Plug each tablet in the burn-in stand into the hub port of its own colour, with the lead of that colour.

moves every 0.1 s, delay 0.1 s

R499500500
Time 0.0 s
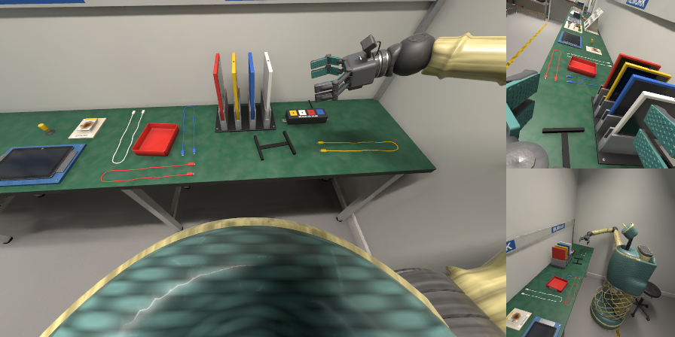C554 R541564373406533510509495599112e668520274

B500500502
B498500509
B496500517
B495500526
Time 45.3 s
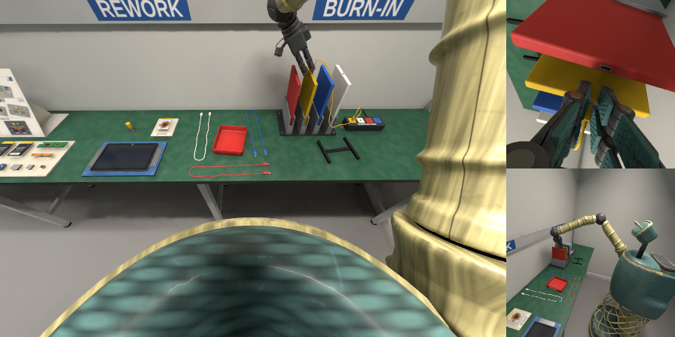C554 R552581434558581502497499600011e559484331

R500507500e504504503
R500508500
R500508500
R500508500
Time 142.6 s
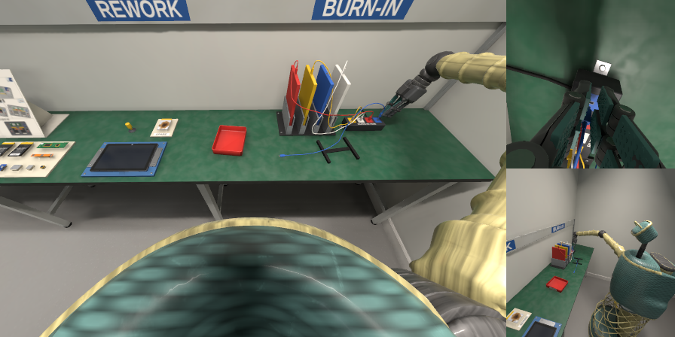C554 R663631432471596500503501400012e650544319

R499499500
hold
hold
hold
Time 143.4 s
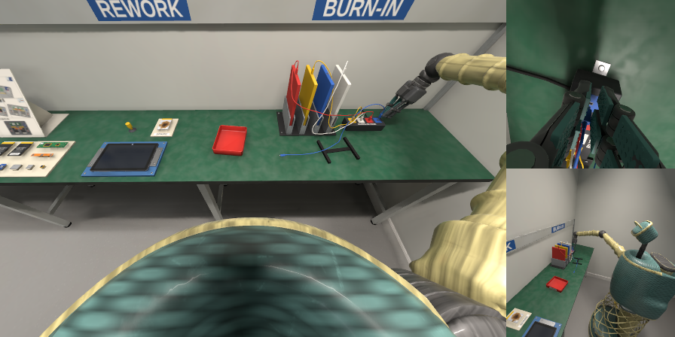C554 R664632431471596500503501400012e651544319

R500503499
R499502500
R499501500
R499501500
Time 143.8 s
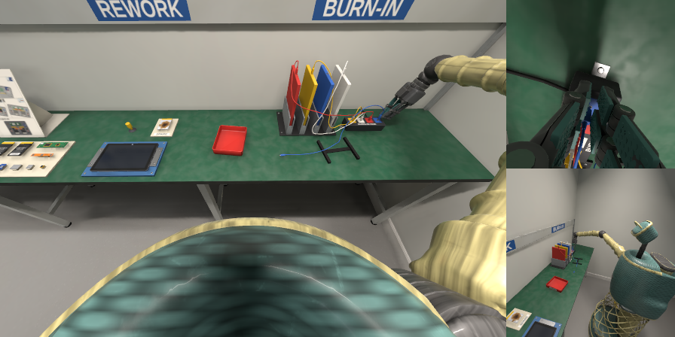C554 R664634431471596500503501400012e651545319

R499502499
R499503499
R499505499
R499507500
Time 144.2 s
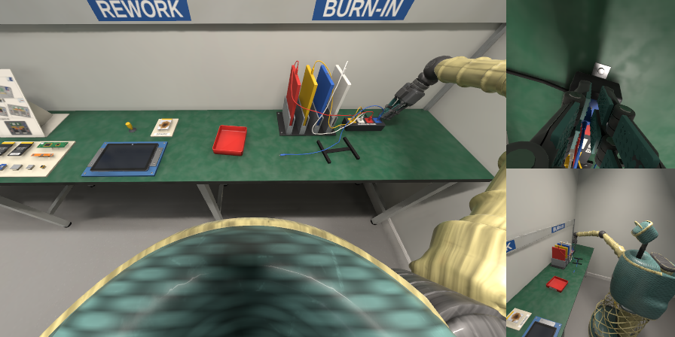C554 R664634431471596500503501400012e651545320

R499509500
R500511500
R500512499
R500501501500500500500
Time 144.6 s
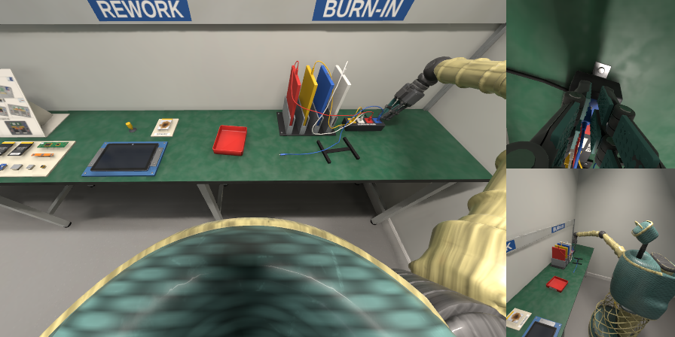C554 R664635432469595500503501400012e652546320

R501501500499500499500
R500501500
hold
hold
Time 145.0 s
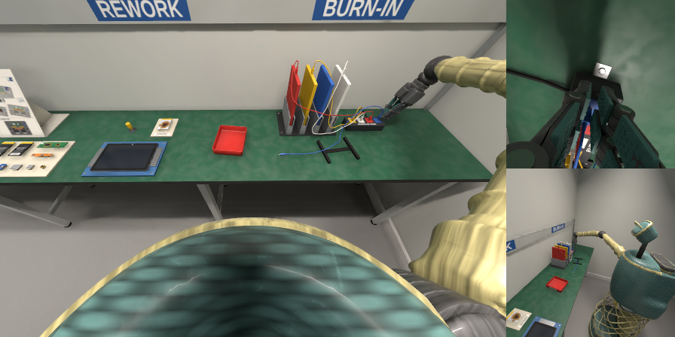C554 R664634431470595500503501400012e651546320

hold
R499499499500500499500
R499498499
hold
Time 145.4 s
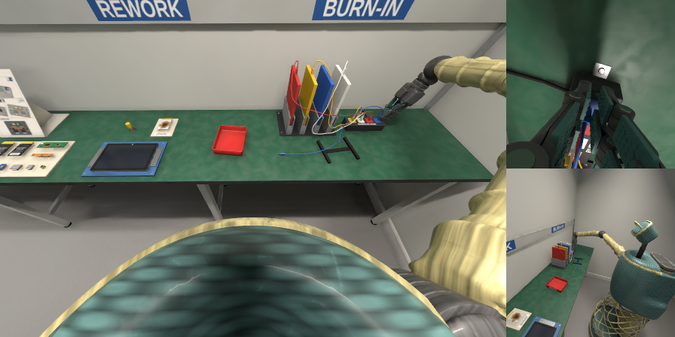C554 R664634431471596500503501400012e651545320

hold
hold
hold
R499498499
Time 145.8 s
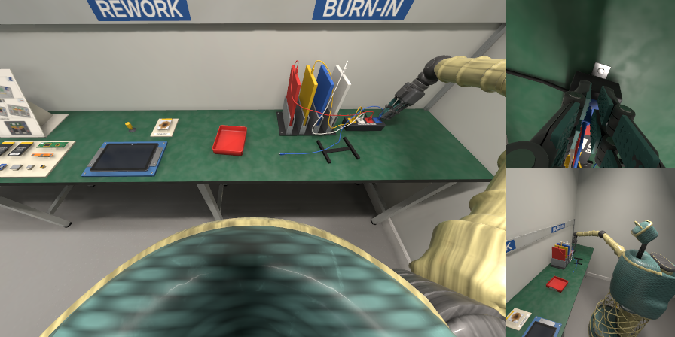C554 R664634431471596500503501400012e651545320

R499497499
hold
hold
hold
R499494501501501500500
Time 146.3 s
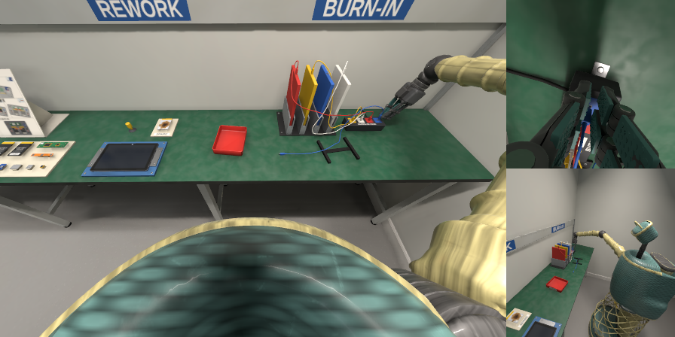C554 R664634431471596500503501400012e651545319

R500490502502501501500
R500492501
hold
hold
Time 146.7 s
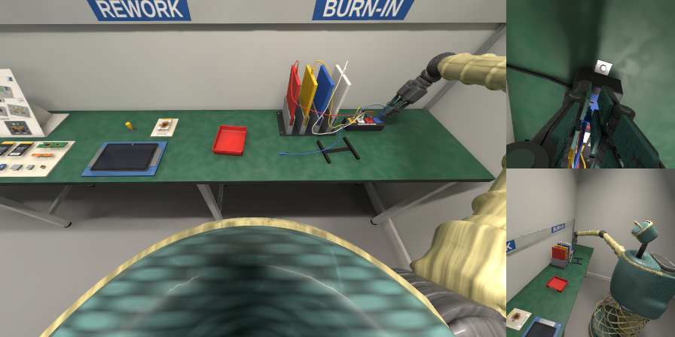C554 R664631432470595502502502400012e652544319

hold
hold
R498501499
R497503498
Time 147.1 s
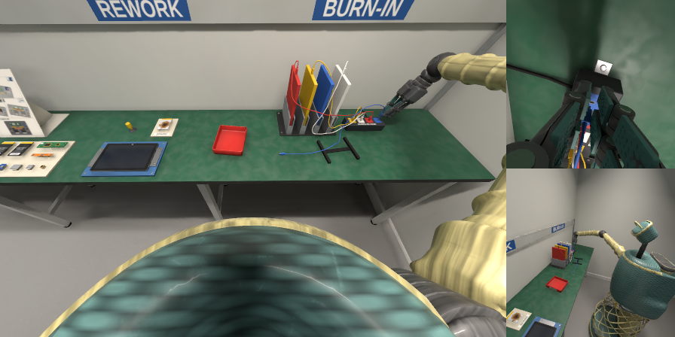C554 R664632432470595502502502400012e652544318

R498504498
R498503498501500501500
R498503498
R499503499
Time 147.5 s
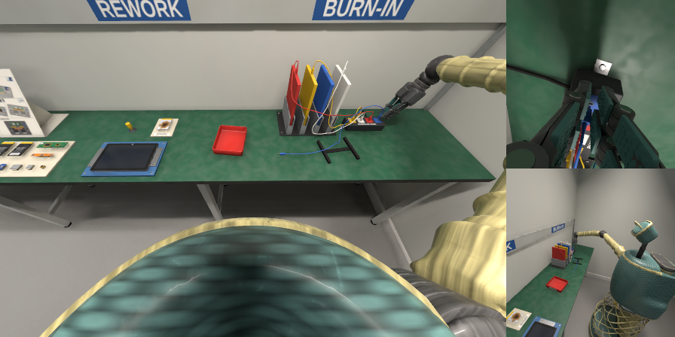C554 R663634431469595502502503400012e653544317

R499503500
R499502500
R499502500
R499503500500500499500
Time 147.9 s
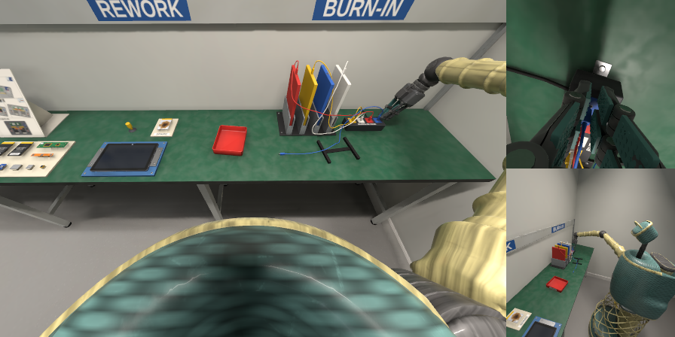C554 R664635431469595502502503400012e653545318

R499503500500500494500
R499503500500500489500
R499506500
R500509500499500497500
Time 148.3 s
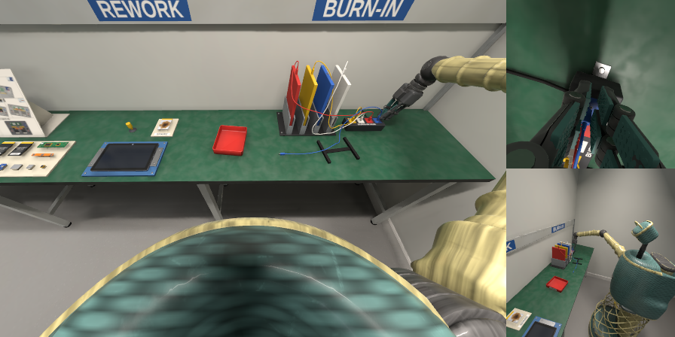C554 R664635431478598503503504400012e652541318

R501511500
R501512500
R500501501500500499500
R501499500
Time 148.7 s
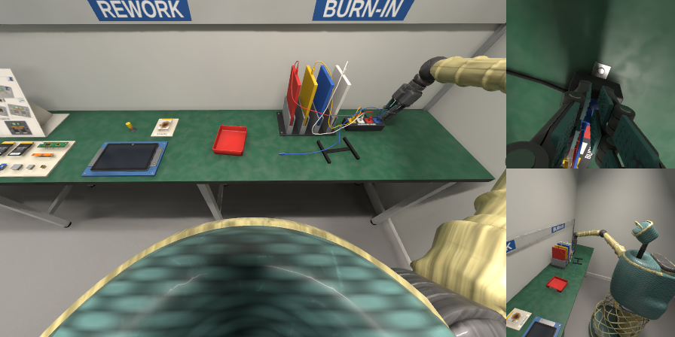C554 R663635431477597502503503400012e652542318

hold
hold
hold
hold
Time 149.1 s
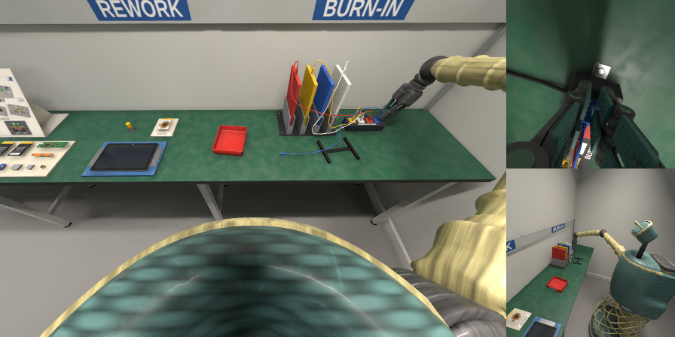C554 R663635431478597502503503400012e651541318

R501498500500501498500
R501496500
hold
hold
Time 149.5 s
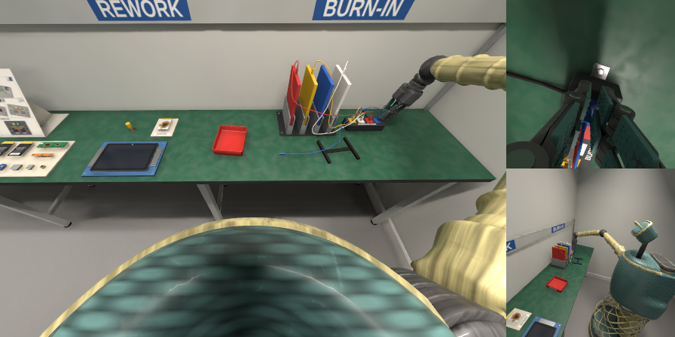C554 R663635431479598502502502400012e651540318

hold
R501496500
R502496500501500497500
R502497500
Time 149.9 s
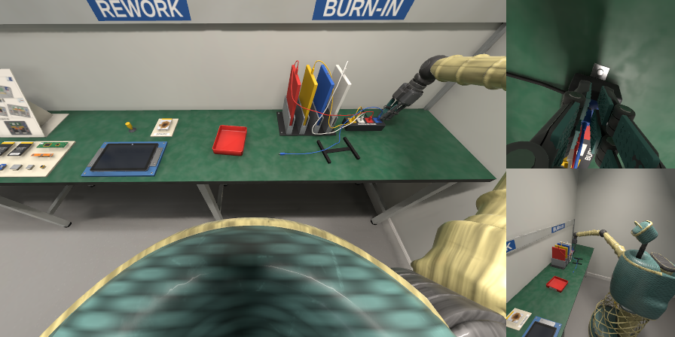C554 R664635431481598502502503400012e651540317

R501499500500500498500
R501501500
R501503500
R501505500
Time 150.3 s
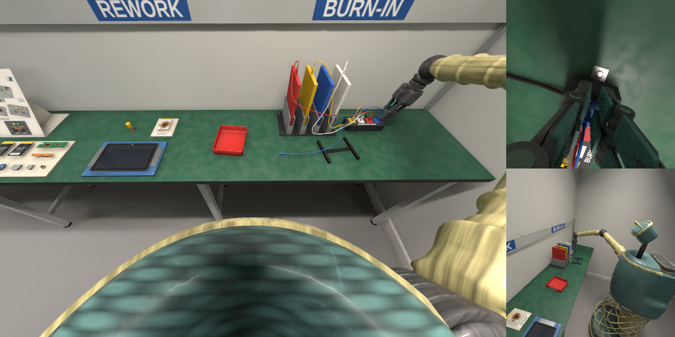C554 R664635431481598502502503400012e651540318

R501507500
R501509500
R501510500
R501511500
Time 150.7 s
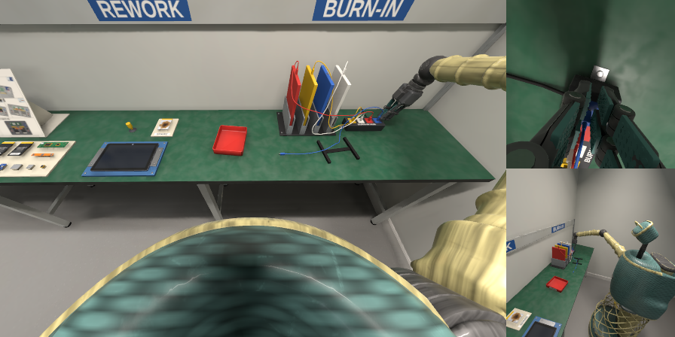C554 R664635431481598502502503400012e651540319

R501512500
R500512500
R500512500
R500514500
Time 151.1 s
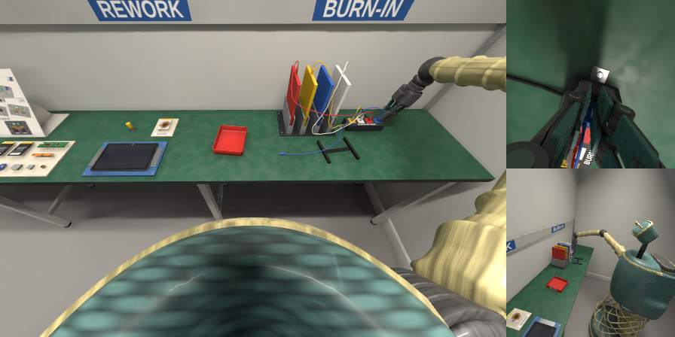C554 R664636431481598503502503400012e651541319

R501515500
R501515500
R501515500
hold
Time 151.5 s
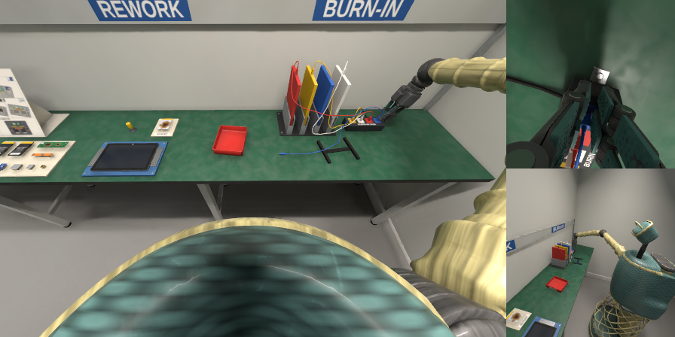C554 R664637431480598502503503400012e651542319

R500501501500500499500
hold
hold
hold
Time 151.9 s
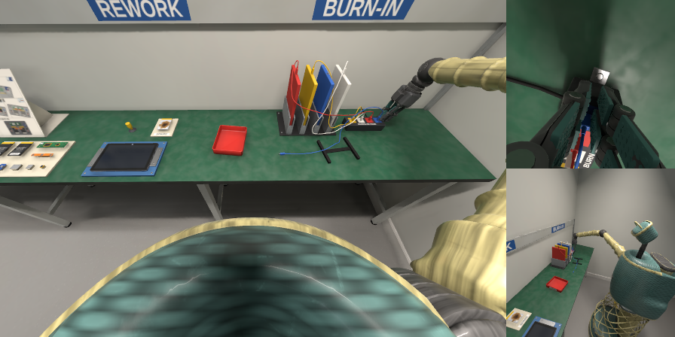C554 R664637431481598502503503400012e651541319

hold
hold
R500500500500501498500
hold
hold
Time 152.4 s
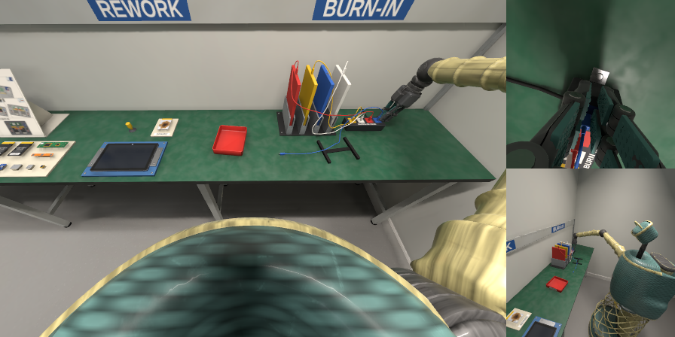C554 R664637431482598502502503400011e651540318

R501501500500500500520
hold
hold
hold
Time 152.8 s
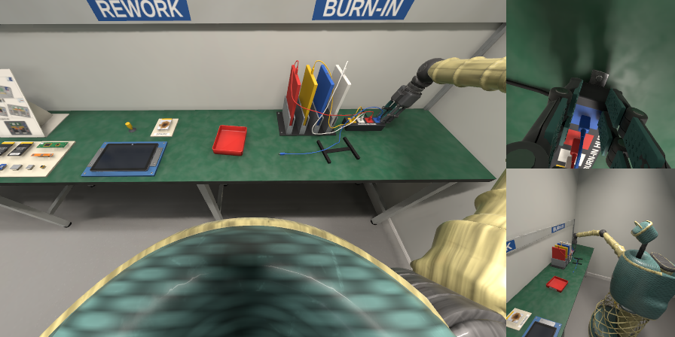C554 R664638431482598502502502400032e650541318

R499496500
R501484500
R504470499
R505456498
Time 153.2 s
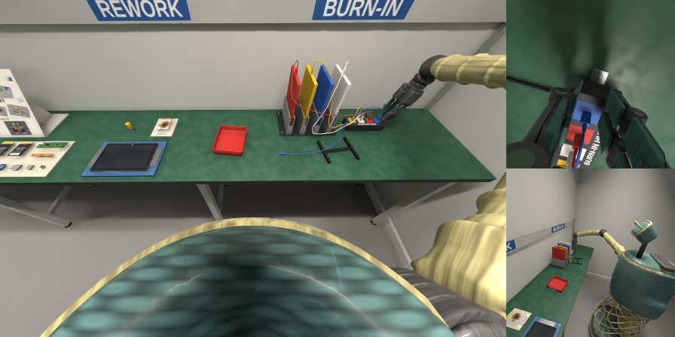C554 R665631431482598502502503400032e650538317

R506449498500502500500
R503447496498509503500
R496451492495516506500
R480464483493522508500e506482481
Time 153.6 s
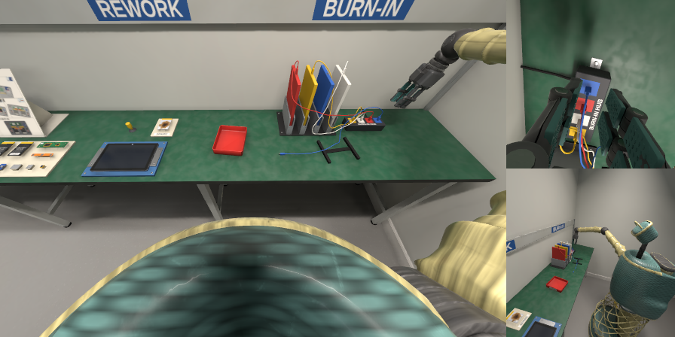C554 R666609429478597502489499401032e650529313

R463478475492527510500
R455488471490528511500
R453494471489527511500
R451499473488526510500
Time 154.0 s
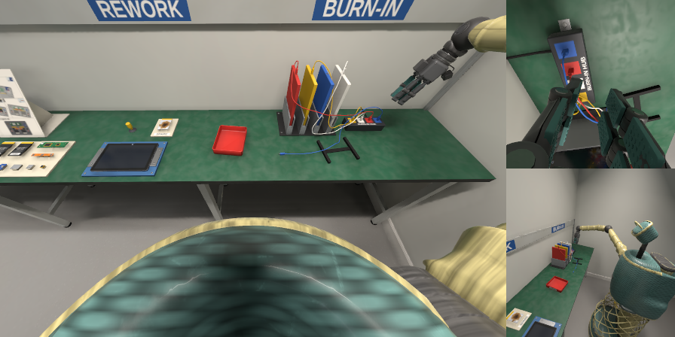C554 R649602417464593501452482414032e656521300

R450501473487526510500
R450503474486526510500
R449504475485525510500e505493484
R449505477485524511500e504494487
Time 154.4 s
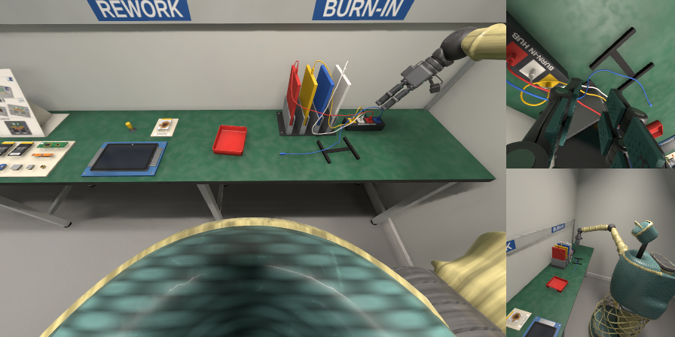C554 R628604405451587499427459445032e658516292

R449506478484524511500e501493490
R448507478482524510500
R447508479481523510500
R448508480480522510500
